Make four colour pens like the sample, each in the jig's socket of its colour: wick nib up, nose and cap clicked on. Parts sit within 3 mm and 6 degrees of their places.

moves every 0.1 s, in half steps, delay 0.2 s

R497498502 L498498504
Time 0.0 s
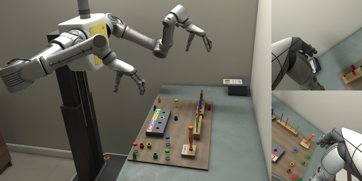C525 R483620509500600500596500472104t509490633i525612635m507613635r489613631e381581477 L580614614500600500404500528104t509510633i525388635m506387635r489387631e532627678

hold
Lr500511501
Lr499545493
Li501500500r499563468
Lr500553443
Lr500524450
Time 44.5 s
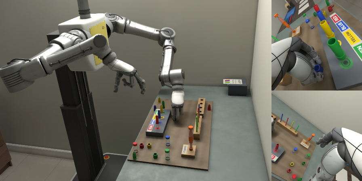C525 R483620509500600500596500472104t509490633i526612635m507613635r489543571e381581477 L539694566500600500513500599016t516465634i526432635m507434635r489456571e541607671

Lt500501500i500504501m500500499
Li500504500
Lt500497500i499500500m500501500
Lt501492498i499501499m500504499r500500499
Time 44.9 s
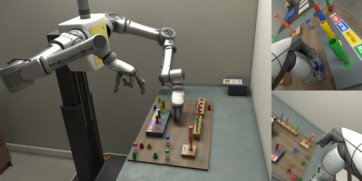C525 R483620509500600500596500472104t509490633i526612635m507613635r489543571e381581477 L539694566500600500513500599015t516466635i526436636m507435635r489456571e541606670

Lt501490498r500500497
Lt501492498i500503499
Lt501493498i499504499m500504499r500500497
Lt500493498r500500497
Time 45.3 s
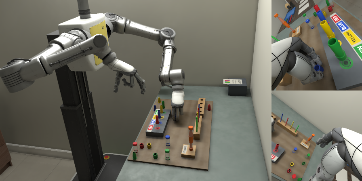C525 R483620509500600500596500472104t509490633i526612635m507613635r489543571e381581477 L539694566500600500513500599012t516464635i526435636m507435635r489456569e541606670

Lt500493498r500500497
L498494504t500492498m500505498r500500497
L498482504499498498500t500492498r500499497
L496464501499492498500t500492498
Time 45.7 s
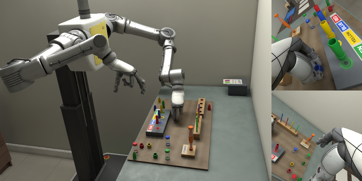C525 R483620509500600500596500472104t509490633i526612635m507613635r489543571e381581477 L539694566500600500513500599012t516464635i525435636m507435636r489456565e541606671

L489440495500482500500t500492498r500499498
L480422490500474500500t500491498r500499498
L467420482498470501500t500490497i500505498
L457426475498466501500t500490496m499506497r500499499
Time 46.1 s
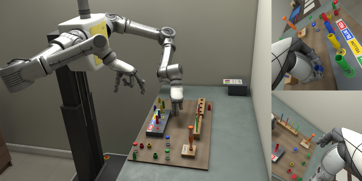C525 R483620509500600500596500472104t509490633i526612635m507613635r489543571e381581477 L537682565500600500500500600012t516464635i525435636m507435636r489455562e541606674

L450434469500466500500t500490497e492514469
L444444464499468498500t500490497i499504499r500499499e489514454
L438458459499468498500t500490497m500505498e483520443
L437474462500472500500t500490497
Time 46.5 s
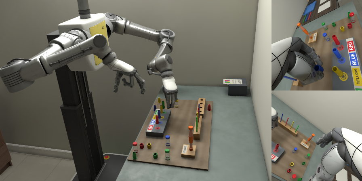C525 R483620509500600500596500472104t509490633i526612635m507613635r489543571e381581477 L527668557500600499475501597012t516464634i526436635m506436635r489454561e539610669

L454492474500480500500t500490497
L472504486500490500500t500490497
L488506497t500490498
L496502501499500498500t500490498
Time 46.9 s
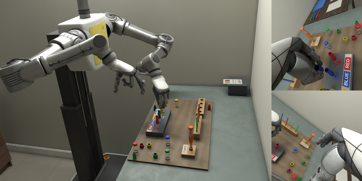C525 R483620509500600500596500472104t509490633i526612635m507613635r489543571e381581477 L517665551500600499460501592012t516464634i526435635m507436635r489453560e536614660

L500498503t500490497
Lt500490497
Lt500490497
Lt500490497
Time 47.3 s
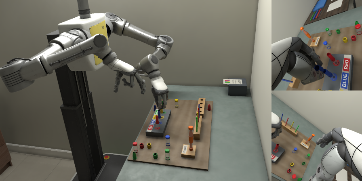C525 R483620509500600500596500472104t509490633i526612635m507613635r489543571e381581477 L517666551501600499460501591012t516464634i526435635m507436635r489453560e535615659

L497500502t500490497
L491504501t500490497
L488506501t500490497
L491506501t500490497
L495508504t500490497
